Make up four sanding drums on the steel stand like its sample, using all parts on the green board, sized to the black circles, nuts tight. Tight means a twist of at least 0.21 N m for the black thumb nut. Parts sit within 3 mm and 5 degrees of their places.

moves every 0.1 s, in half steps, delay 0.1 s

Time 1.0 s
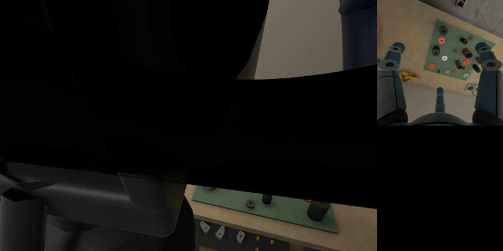C537 R586576348499600500412499547142t500418647i571541647m429541647e552526269

hold
R500494500
R500482500e500482500
R500466500e500464500
R502452501e500456500
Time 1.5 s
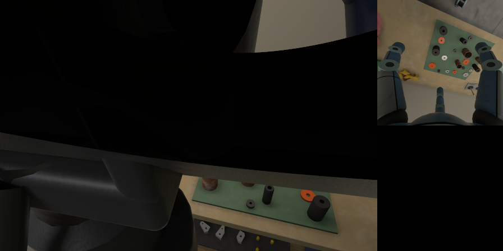C537 R585573348499600500412499547142t500418647i571541647m429541647e552524269

R501448503e502456501
R500452500e500454500
R500454500e498452499
R502456501e499450497
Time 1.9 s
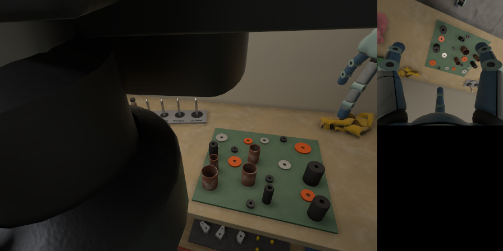C537 R586561348499600500412499547142t500418647i571541647m429541647e552514269

R502458501e499446497
R500470500500500500500e498446496
R500484500e498454496
R498498499
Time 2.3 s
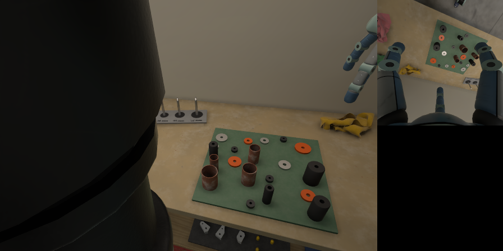C537 R586553348499600500412499547142t500418647i571541647m429541647e552503269

hold
hold
hold
hold
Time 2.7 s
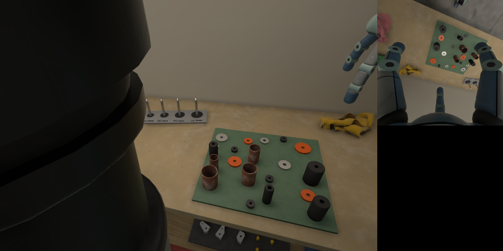C537 R585554348499600500412499547142t500418647i571541647m429541647e551500269

hold
B501502501
B502505501
B503509502
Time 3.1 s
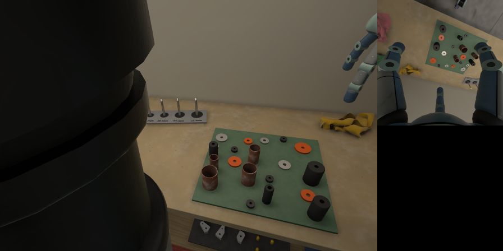C537 R585553348499600500412499547142t500418647i571541647m429541647e551500269

B504512503
B505514503
B506517504
B507520505
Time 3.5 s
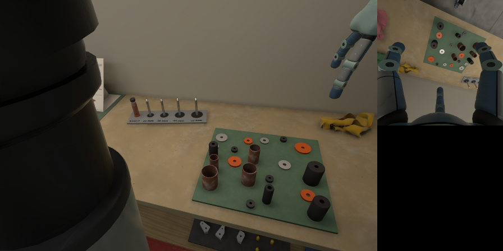C537 R580553353499600500411499547142t500418647i571541647m429541647e547500273

B508522505
B508525506
B509527507
B510530507
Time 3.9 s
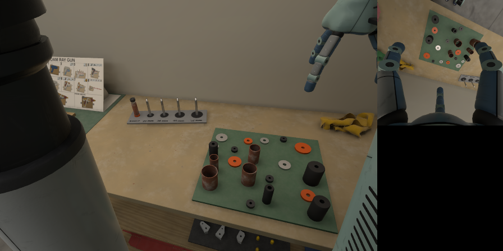C537 R571553362499600500411499545142t500418647i571541647m429541647e540500280

R499500502 B511531507
B511533508
B511534509
B512536509
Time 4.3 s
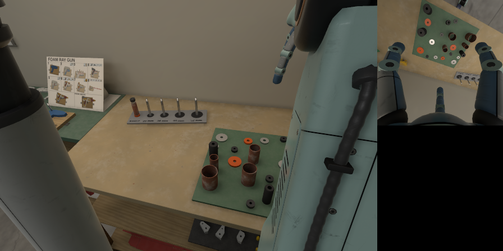C537 R558554373499600500410499543142t500418647i571541647m429541647e529500291

B513537509
B513538509
B513538509
B513539509
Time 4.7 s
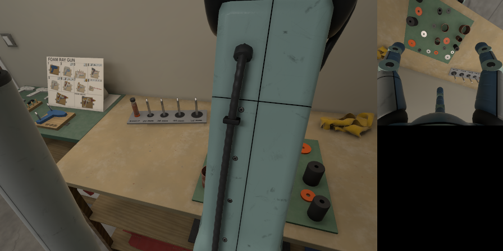C537 R543554387499600500408499540142t500418647i571541647m429541647e516500303

B513539509
B514540509
B514539510
B513538509
